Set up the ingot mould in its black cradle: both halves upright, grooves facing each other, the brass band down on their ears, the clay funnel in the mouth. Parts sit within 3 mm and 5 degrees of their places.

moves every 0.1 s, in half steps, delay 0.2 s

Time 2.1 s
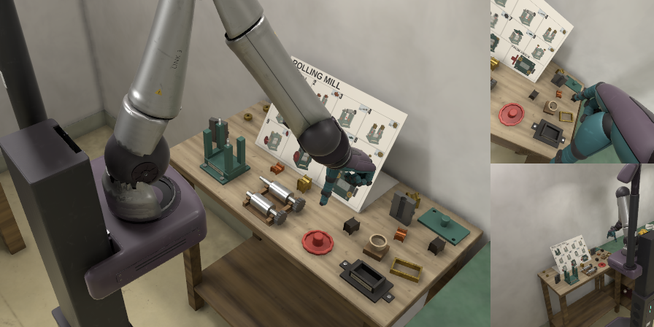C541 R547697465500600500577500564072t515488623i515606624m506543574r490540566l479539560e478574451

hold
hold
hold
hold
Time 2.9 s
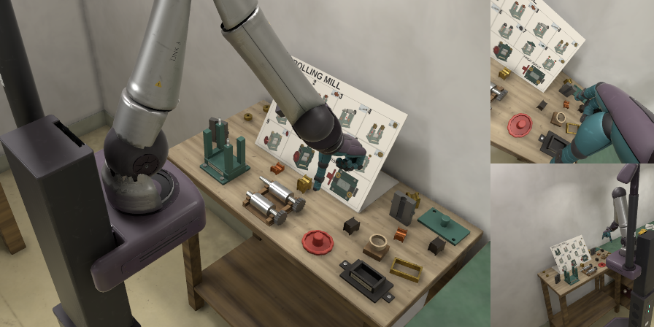C541 R545697475500600500574500567070t515489623i515604624m506543574r490540566l479539560e476574459

R449530608500458500500t500507501i500493502m500500499r500500499l500500499
R450530616502452500500t500497498i500497500m501500500r500501500l501500500
R454528621502448500500t500500499m500500501
R458526623502446500500m500500501
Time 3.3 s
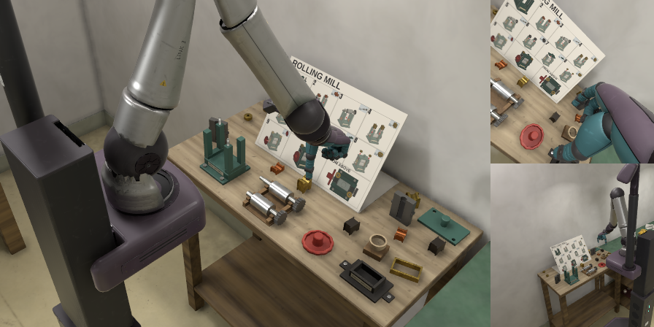C541 R538701489500600499561501579050t515502626i515591626m506543574r490540566l479539559e477575462

R459526625500446500500t500503500i500497500
R461526625500446500500i500501500
R461526627502448500500r500499500
R459526625502448500500
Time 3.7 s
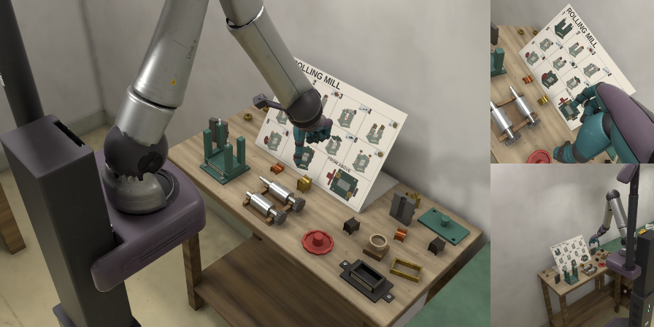C541 R531706508500600499536501593049t515502624i516588625m506543575r490541566l479539560e481578469

R456528623502448500500
R452530620502448500500
R448532618500448500500
R444534616502448498500
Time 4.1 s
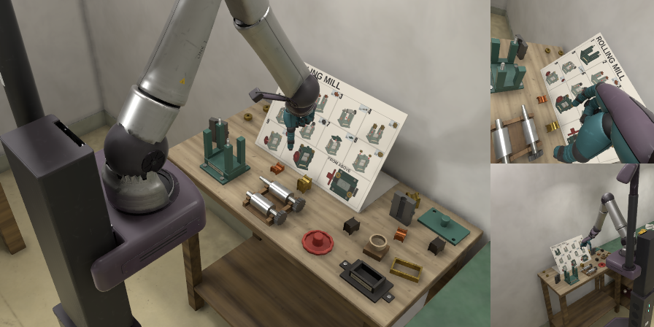C541 R525710529500600500508500600049t515503625i515591625m506543575r490540566l479539560e484583478

R438536613502448500500
R435538611502448500500
R431540609500448500500
R427542606500446500500
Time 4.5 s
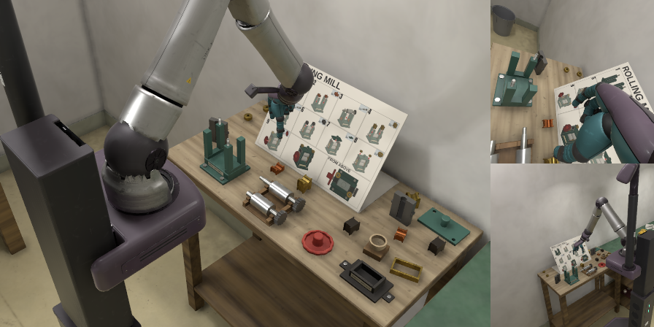C541 R516716547500600500479500598049t515503625i515591625m506543575r490540566l479539560e486591489

R423542602500448500500
R422544598502448500500
R420544596502448500500e486574567
R418544594502448500500e482578567
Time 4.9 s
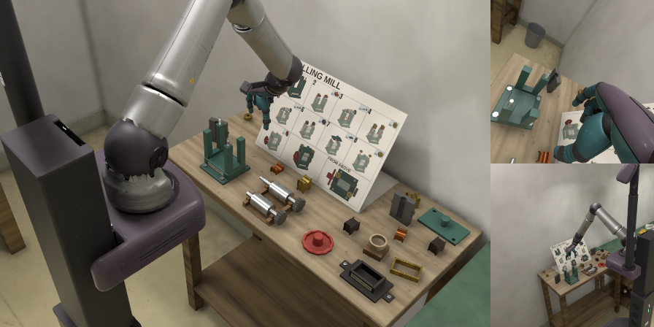C541 R504723565500600499451501587049t515503625i515591625m506543575r490540566l479539560e485601501

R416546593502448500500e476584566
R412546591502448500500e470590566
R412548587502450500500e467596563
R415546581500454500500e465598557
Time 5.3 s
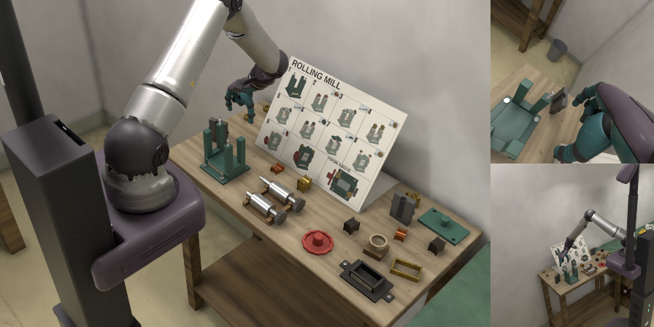C541 R491730580500600500429500570049t515503625i515591625m506543575r490540566l479539560e482612511

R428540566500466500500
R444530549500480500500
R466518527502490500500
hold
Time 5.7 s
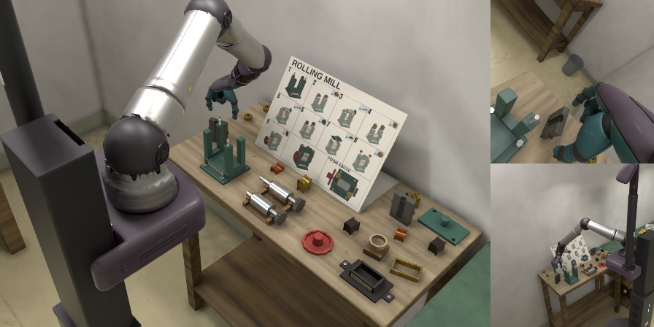C541 R478738593500600499414500551049t515503625i515591625m506543575r490540566l479539560e476627521

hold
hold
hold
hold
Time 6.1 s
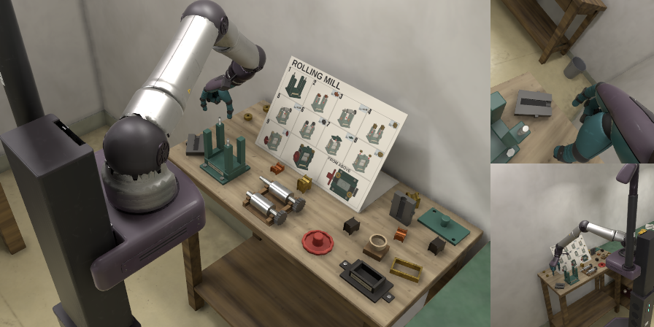C541 R475740596500600500412500548049t515503625i515591625m506543575r490540566l479539560e474632523

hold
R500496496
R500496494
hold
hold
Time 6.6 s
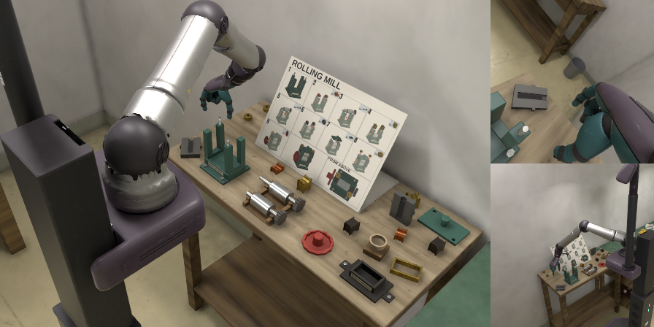C541 R475740596500600500413500548049t515503625i515591625m506543575r490540566l479539560e474632523

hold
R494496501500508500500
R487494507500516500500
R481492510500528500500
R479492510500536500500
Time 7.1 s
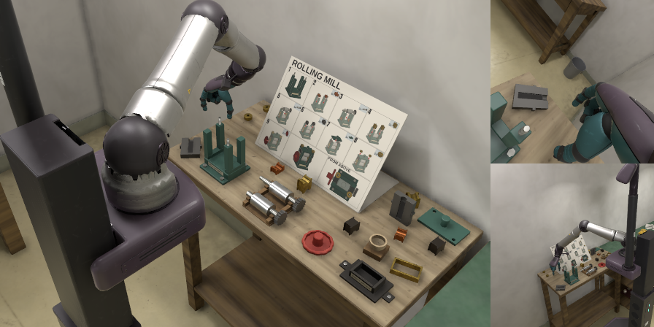C541 R475739595500600500413500549049t515503625i515591625m506543575r490540566l479539560e474631523

R479492510502544500500
R479494510502548500500
R479494508502550502500
R477496508502550502500
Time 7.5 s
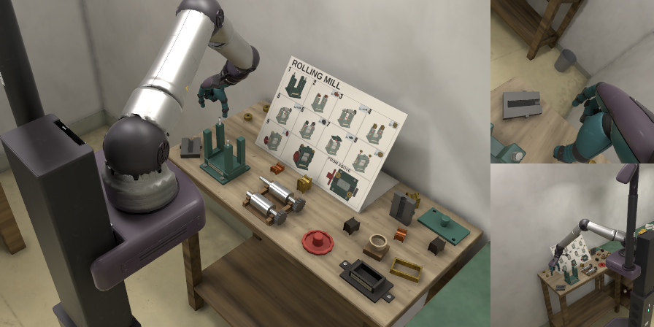C541 R472739598500600500423500563049t515503625i515591625m506543575r490540566l479539560e471627523

R477496506504550502500
R478496504504550500500e495472490
R478498502504550500500
R478498500504550500500
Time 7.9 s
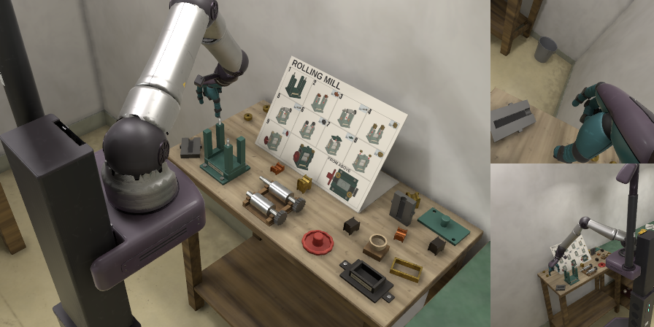C541 R468738599499600501443498582049t515503625i515591625m506543575r490540566l479539560e469622521

R480500498504544500500
R484500499504536500500
R486500497504530500500e529498488
R486502495502528500500e504498498
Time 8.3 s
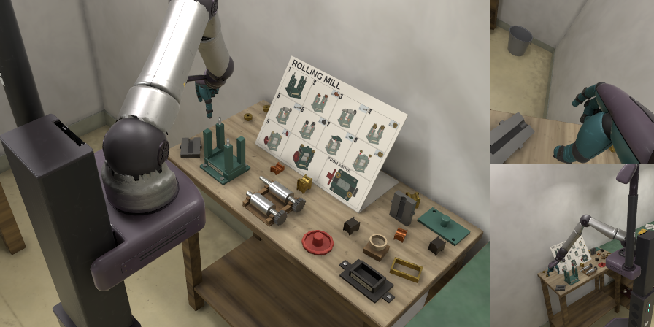C541 R465738600499600504467496594049t515503625i515591625m506543575r490540566l479539560e470618519

R485502493500530500500
R483504491500532500500
R483502493502536500500
R482502495504542500500
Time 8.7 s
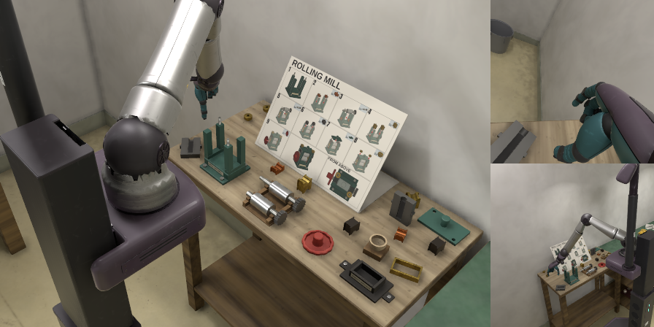C541 R463739600499600505483495598049t515503625i515591625m506543575r490540566l479539560e471617519

R484502495504546500500
R482504495504550498500
R483506493502550498500
R483506493502552498500
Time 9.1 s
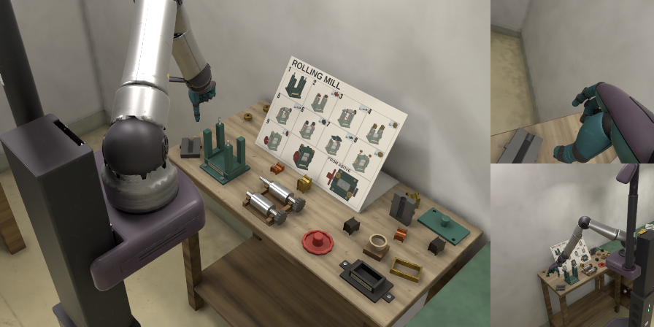C541 R460740599500600506504494600049t515503625i515591625m506543575r490540566l479539560e448616522

R483508491500552498500
R485510491500552500500
R485510491500550500500
R487512491498550500500
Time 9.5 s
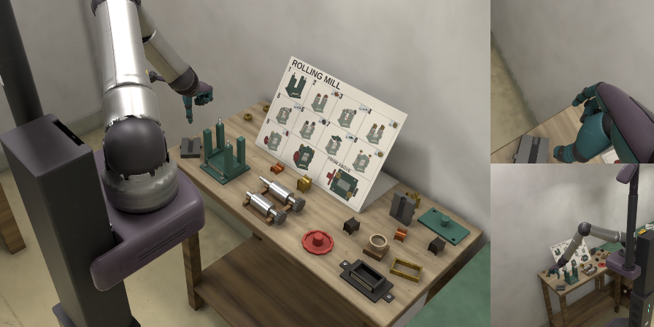C541 R458741598502600506532494595049t515503625i515591625m506543575r490540566l479539560e426620522

R487512489498550500500
R487512491498552502500
R489514489498552502500
R491514489498552502500
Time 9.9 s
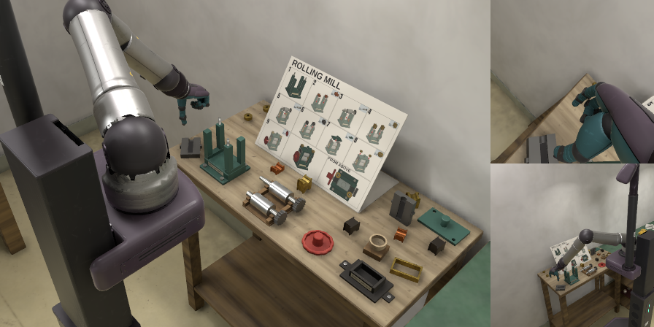C541 R455743597503600505556495582049t515503625i515591625m506543575r490540566l479539560e411627519

R493514489498550502500
R493514489498550502500
R493516491498550504500
R495516492498550504500
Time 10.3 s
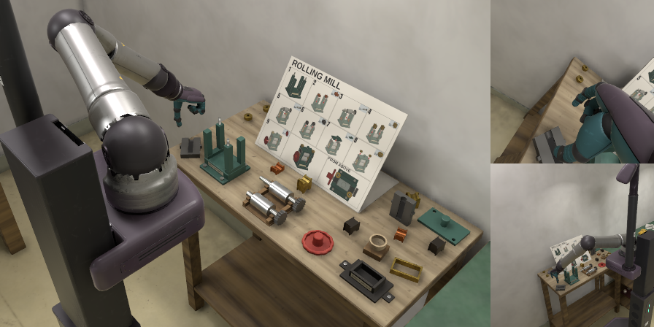C541 R454746596503600503577496563049t515503625i515591625m506543575r490540566l479539560e403635517

R497516494498550504500
R499516492498550502500
R499516492498550502500
R499516494500548502500
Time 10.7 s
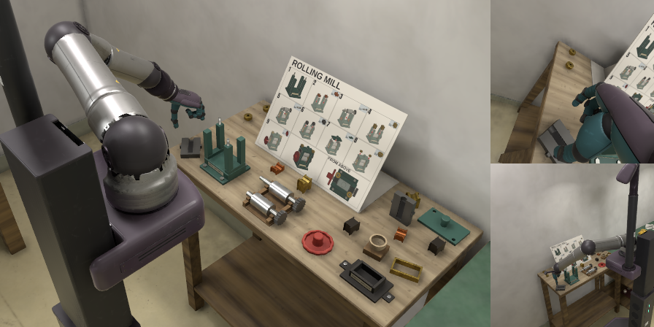C541 R453748595501600501592499539049t515503625i515591625m506543575r490540566l479539560e400641517

R499516494500544502500
R498516496500536500500
R500514494500526500500
R500508496
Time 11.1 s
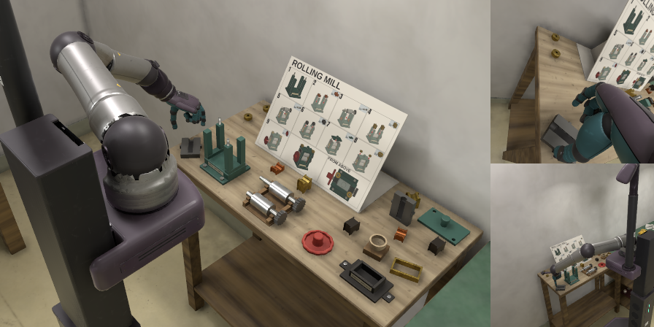C541 R453751594500600500599500514049t515503625i515591625m506543575r490540566l479539560e402648519

hold
hold
hold
R500516496
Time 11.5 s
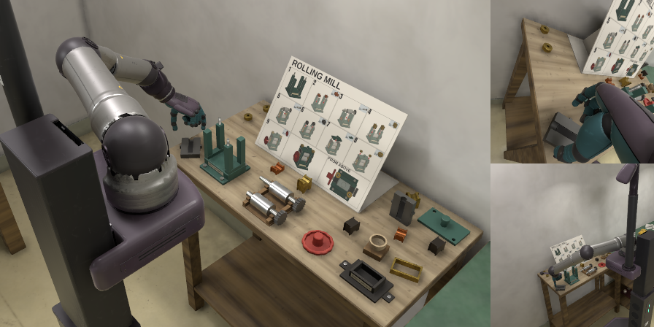C541 R453753594500600500600500502049t515503625i515591625m506543575r490540566l479539560e403652520

R502534496500502500500
R502552496500504500500
R502560496
R500556498
